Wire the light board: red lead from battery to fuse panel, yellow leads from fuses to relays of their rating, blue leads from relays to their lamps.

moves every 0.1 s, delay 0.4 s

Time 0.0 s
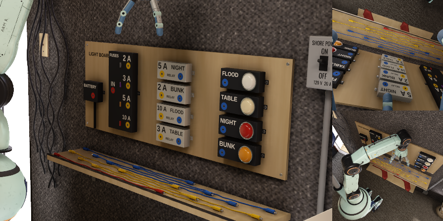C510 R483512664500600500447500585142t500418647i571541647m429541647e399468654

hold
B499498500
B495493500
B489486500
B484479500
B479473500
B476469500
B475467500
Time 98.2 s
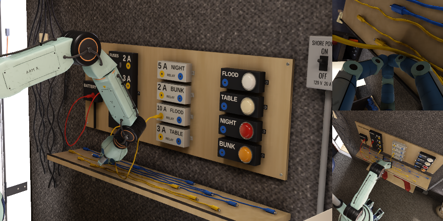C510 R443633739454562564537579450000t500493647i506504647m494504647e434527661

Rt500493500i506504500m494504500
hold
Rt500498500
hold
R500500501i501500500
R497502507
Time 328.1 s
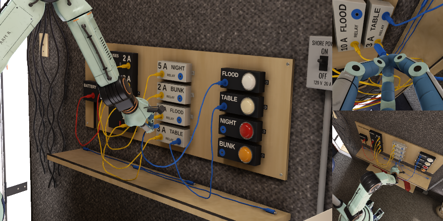C510 R488588688539554575443578473000t500496647i506503648m495503649e419482624

hold
R500500499
hold
hold
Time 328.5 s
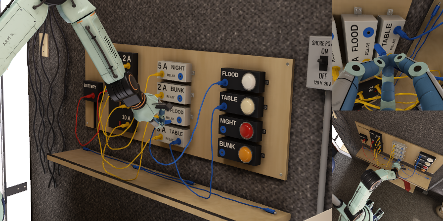C510 R495586695545553572440577481000t500496647i506503648m495503649e420484628

hold
R501501500
hold
hold
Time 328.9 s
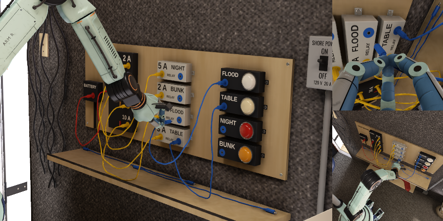C510 R495586695545553572440578481000t500496647i506503648m495503649e420484628

hold
hold
hold
R505498505500504499500
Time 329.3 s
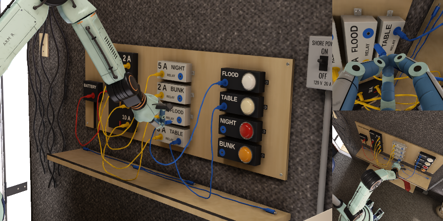C510 R496586695545553572440578481000t500496647i506503648m495503649e420484628

R510498509500508499500
R510499509500506500500
R507499507500503500500
R505500504
R503500503
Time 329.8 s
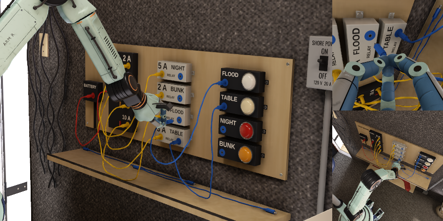C510 R497586696548552570440578483000t500496647i506503648m495503649e420484629

R502500502
R502500502
R502500502
hold
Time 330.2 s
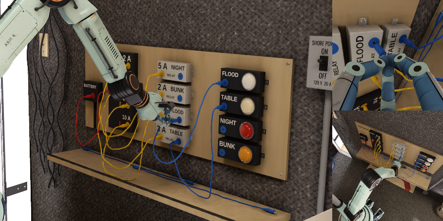C510 R500586699551552568439578486000t500496647i506503648m495504649e421485631

R501500501
hold
hold
R504500504
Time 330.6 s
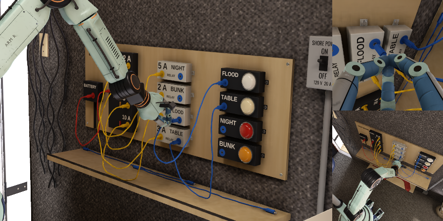C510 R501586699551552568439578486000t500496647i506503648m495504649e421485631

R507499506
R508499507
R508499508
R508500509
R509500509
hold
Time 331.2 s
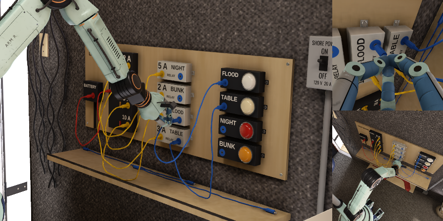C510 R502586700551553568439578485000t500496646i505503648m495504649e421486632

hold
R502500502
R498501499
R497501497
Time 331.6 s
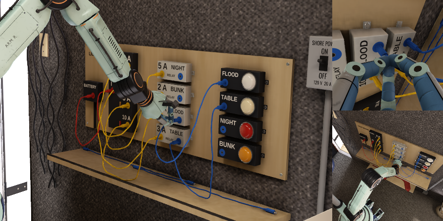C510 R503585701551553568439578485000t500497646i506504648m496505649e422487632

R497500497
R498500498
hold
hold
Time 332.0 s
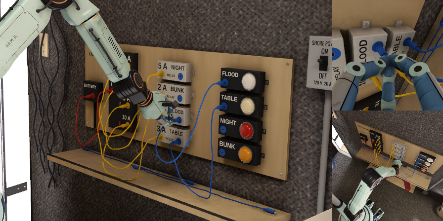C510 R502585701551553568439578485000t500497646i506504648m496504649e422486632

hold
hold
hold
hold
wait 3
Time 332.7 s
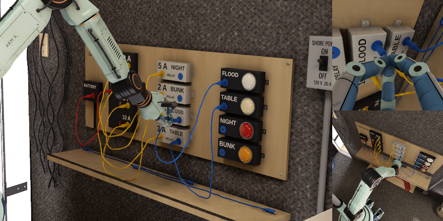C510 R502585701551552568439578486000t500497646i506503648m496504649e421486632

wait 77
R499500499t500539464i454473438m546472436
R500500499t500531474i460477454m540475452
R499500498t500510491i481489483m518488482
R497499496t500492499i504502497m495501496
R490496489t500490500i508505499m491504498
R483494480i509506500m491506499
R477494471499501502500i506504501m494504501
R474497464498503504500i502502501m498502501
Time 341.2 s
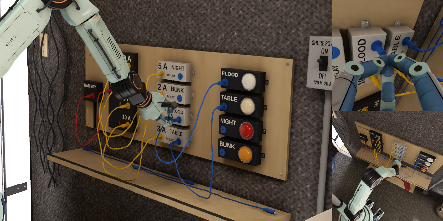C510 R502586701551552568439578486000t500494646i506503647m494503648e422486632

R476499455497506504500
R483502450496508504500i499500500
R493507448496510504500
R504512448497511504500
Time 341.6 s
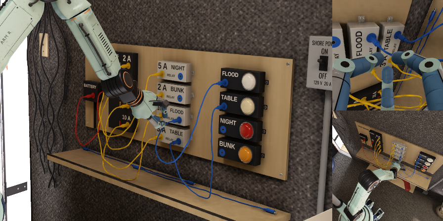C510 R494584691551554567438577486015t500485646i514508646m486508646e417481628

R515517451497511504500
R524521455497510504500
R530523461497509504500
R535526466497509504500
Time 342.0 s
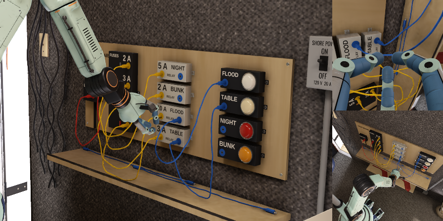C510 R489585669556560558432573491015t500485646i513508647m487508647e410475621

R538527473495509506500
R541529477493510509500
R543529482491511509500
R545530486489511508500
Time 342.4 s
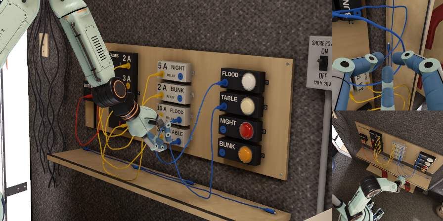C510 R500595650560565547427568498015t500485646i513508647m487508647e417479617

R545530491487512505500
R543528495486513503500
R532521499489511501500
R524512500493507498500
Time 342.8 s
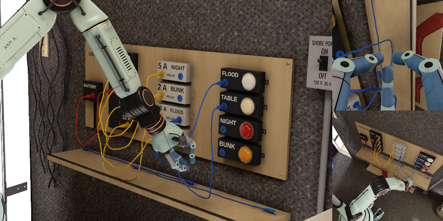C510 R518608641556576531419559502015t500485646i513508647m487508647e431489617

R519507501495505497500
R516507501495505496500
R516508502496505496500
R516509502496505496500
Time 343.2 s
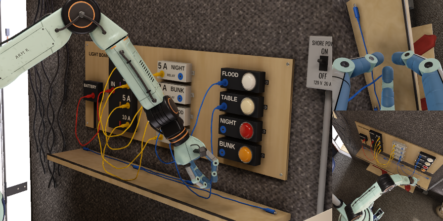C510 R534619638557582509418556506015t500485646i513508647m487508647e441502622

R525515503494507494500
R538523506492510489500
R543526510493511485500
R542524513495509483500
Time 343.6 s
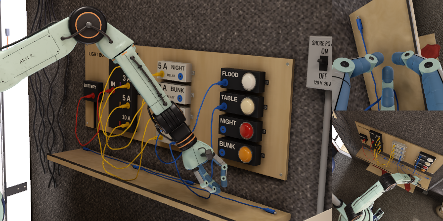C510 R541623638560580499421560508015t500485646i513508647m487508647e445509625

R535518513497506484500
R528513512499504487500
R518507508500502491500
R508503504
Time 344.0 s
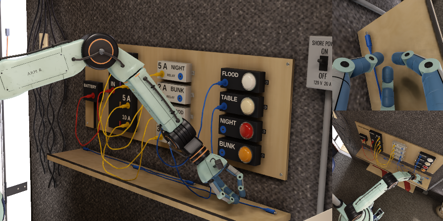C510 R557632641571568483433573512015t500485646i513508647m487508647e452526631

hold
hold
hold
hold
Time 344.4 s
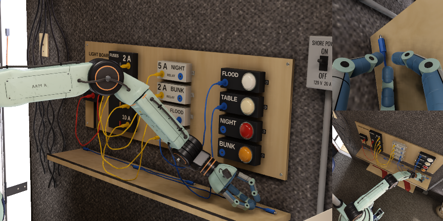C510 R567636645580556478446583514015t500485646i513508647m487508647e455545636

R505501502
R511502505
R514503506
R513503505501500500500
R509503503
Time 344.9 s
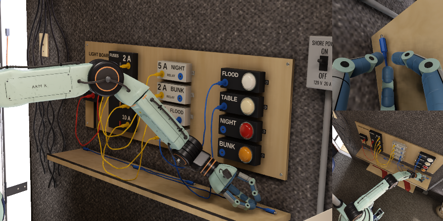C510 R567636645580556478446583514015t500485646i513508647m487508647e455545636

R505505500500500500500
R502505499
R501505500
hold
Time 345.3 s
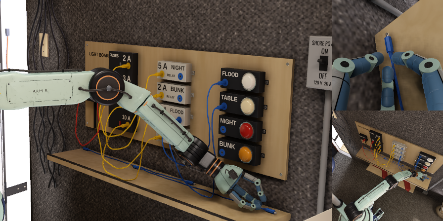C510 R572637647580556479446583515015t500485646i513508647m487508647e456552636

R500502500
hold
hold
hold
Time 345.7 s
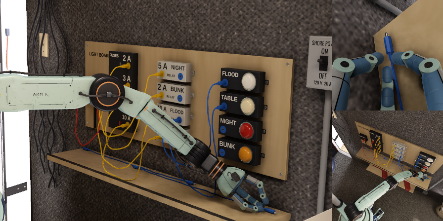C510 R574639647580556479446583515014t500485646i513507647m487507647e456556636

R500504500t500505500i496499500m504499500
R500506500
R500506500t500505500i496499500m504499500
Rt500505500i496500501m504500501
Rt500505500i496500501m504500501
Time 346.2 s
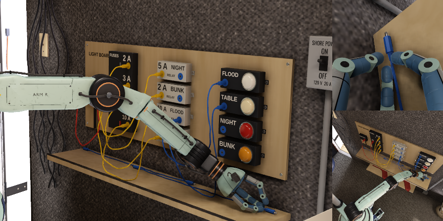C510 R574639647580556479446583515013t500485646i513506646m487507646e456556636

R500503499t500505500i495501501m504500501
Rt500506500i494500500m506500500
R500502499t500507499i493499499m507499499
R500497499t500508498i492499499m508499499
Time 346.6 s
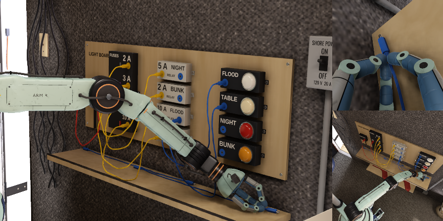C510 R574640648580556479446583515003t500491647i510502646m491502646e456557636

R499492498t500506497i494499497m506499497
R491487490t500510495i489495494m510495494
R483486484t500511495i487494493m512494493
R486491487t500511495
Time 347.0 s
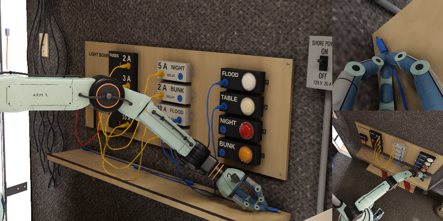C510 R573640647580556479446583515000t500493649i508502649m492502648e456557636

R495497495
Rm512493493
hold
hold
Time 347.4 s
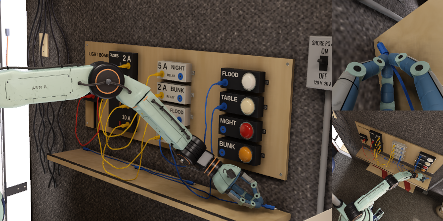C510 R569635643580556479446583515000t500495648i507504649m493504648e456547635

hold
hold
hold
hold
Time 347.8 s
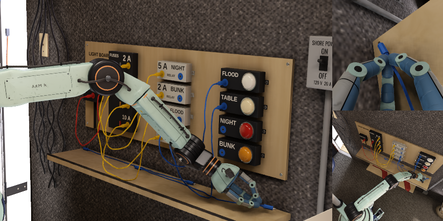C510 R569635642580556479446583515000t500495648i507504649m493504649e456544634

hold
hold
hold
hold
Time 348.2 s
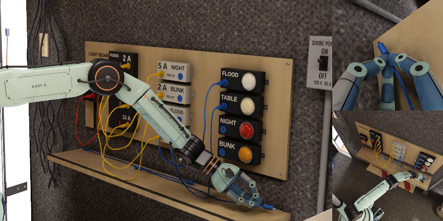C510 R569635642580556479446583515000t500495648i507504649m493504649e456544634

hold
hold
hold
hold
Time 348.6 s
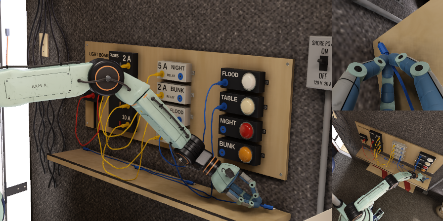C510 R569635642580556479446583515000t500495648i507504649m493504649e456544634

hold
hold
hold
hold
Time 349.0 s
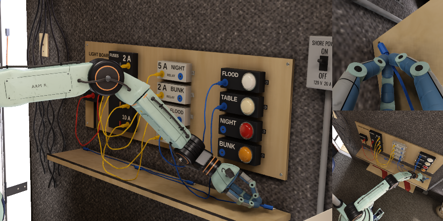C510 R569635642580556479446583515000t500495648i507504649m493504649e456544634

hold
hold
hold
hold
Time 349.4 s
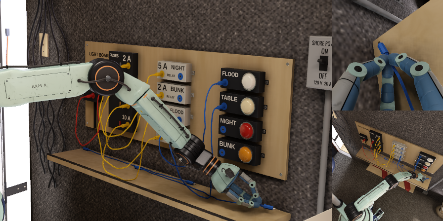C510 R569635642580556479446583515000t500495648i507504649m493504649e456544634

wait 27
R492495483499502503500t500514492i483490489m517490489
R484489467498504505500t500526482i468482473m532482473
R481481459498505504500t500538468i456475450m544475451
R481476456498505504500t500542460i454473437m546473438
R483470457498505504500t500541461
R484465458499505503500i455472438m545472439
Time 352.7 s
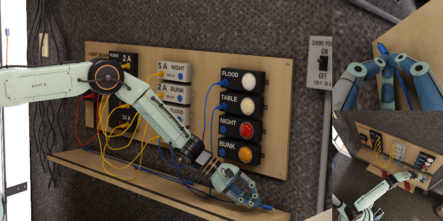C510 R567634640579557477445582515000t500495648i507504649m493504648e455542633

R483462462502502504500
R483459465504498506500
R481455469505494507500
R478455476507490507500
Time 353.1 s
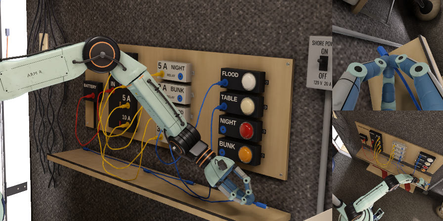C510 R560624621574561470441579516000t500497647i505505648m495505648e453526626

R473457488508487505500
R469462500509484504500
R467476516510481504500
R470490528510480503500
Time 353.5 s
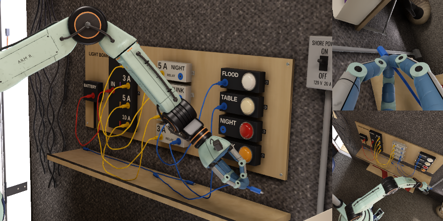C510 R552607606570567475435574518000t500497647i505505648m495505648e445506616

R477503537511478501500
R483512544512476499500
R488519547513475498500
R492522549514475495500
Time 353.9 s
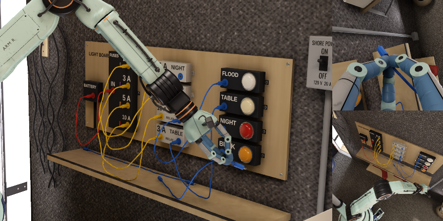C510 R540591606568574500427567511000t500497647i505505648m495505648e432489609

R496521550514477493500
R499520551513479491500
R501518550512481490500
R502515547511484490500
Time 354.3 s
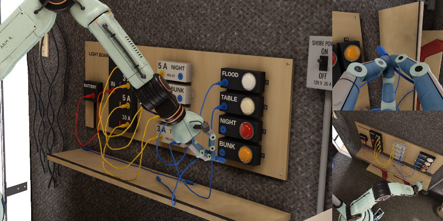C510 R531595625562570534426567497000t500497647i505505648m495505648e432489608

R502510540508488491500
R501506532506491493500
R501502518504495496500t500539463i455473441m544473442
R501501506t500536468i457474449m542474449
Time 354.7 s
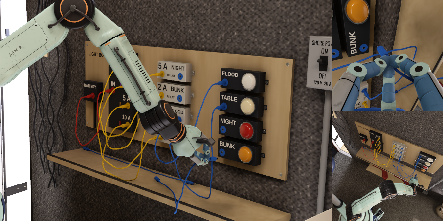C510 R530603647555554564437577489000t500497647i505505648m495505648e442500610

Rt500532475i461476459m538476460
Rt500527480i466479468m533479468
Rt500522485i472482476m528482476
hold
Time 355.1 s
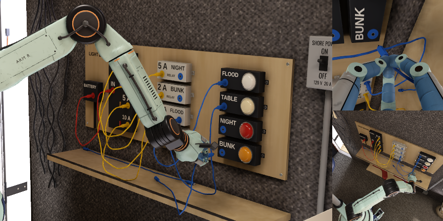C510 R530605660550543575446583488000t500497647i505505648m495505648e447508613

Rt500523485i471481476
Rt500524484i470481474m530481475
Rt500525483i469481473m530481473
Rt500526482i468480471m531480472
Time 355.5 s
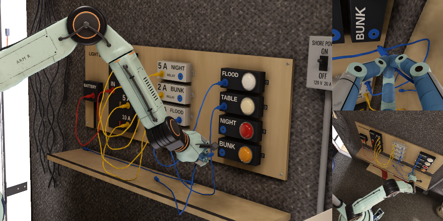C510 R530605660550542576447584488000t500497647i505505648m495505648e448509613

Rm532480471
Rt500527481i467479469m533479470
R501500501500502500500t500528479i465478467m534478467
R503499504500505500500t500529479i465478466m535478466
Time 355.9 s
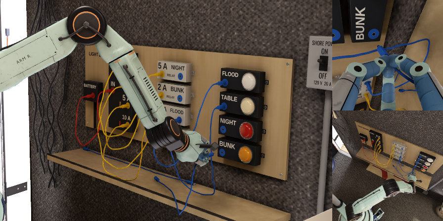C510 R530605660550542576446584488000t500497647i505505648m495505648e448509613

R505499507499508500500t500530478i464478464m536478465
R507499508499510500500t500530477i463477463m536477464
R506499507500509501500t500531476i463477462m537477462
R506499506t500532475i462476460m538476461
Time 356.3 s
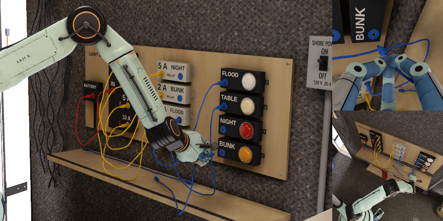C510 R530605660551543575446584489000t500497647i505505648m495505648e448509613

R506499505i461476459m538476460
R504500504t500533474i461476458m539476458
R503500503t500534473i460475456m539475457
R502500502t500534472i460475455m540475455
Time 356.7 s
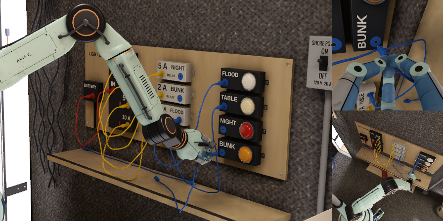C510 R533605663559543568445583495000t500497647i505505648m495505648e446507617

R502500501t500535471i459475453m541475454
R502500501t500535470i458475452m541475453
Rt500536470i458474451m541474452
R501500502t500538465i456473444m544473444
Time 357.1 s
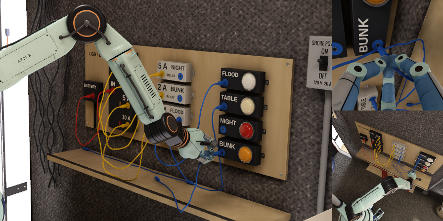C510 R535604665560543567444583496000t500497647i505505648m495505648e446508618

Rt500540462i455472438m545472439
hold
hold
hold
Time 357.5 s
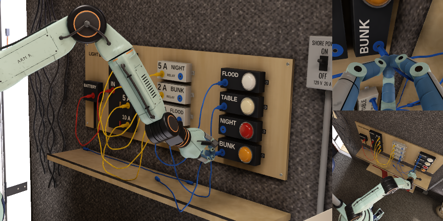C510 R535604665560543567445583496000t500497647i505505648m495505648e446508618

hold
hold
hold
hold
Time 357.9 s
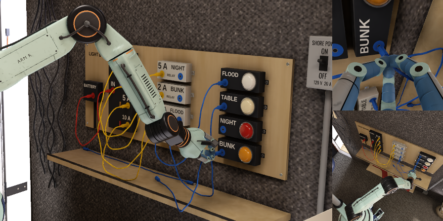C510 R535604666560543567444583496000t500498647i505505648m495505648e446508618

hold
hold
hold
hold
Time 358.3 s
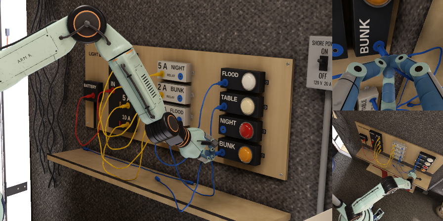C510 R535604666560543567444583496000t500498647i505505648m495505648e446508618

R504500503
R507500506
R508500508
R509500509
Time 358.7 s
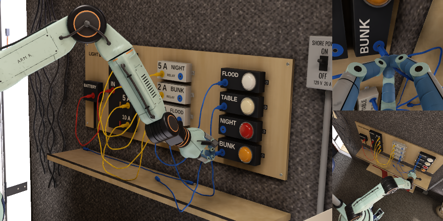C510 R535604666560543567444583496000t500498647i505505648m495505648e446508618

R509500510500500499500
R510500510
hold
R507499507
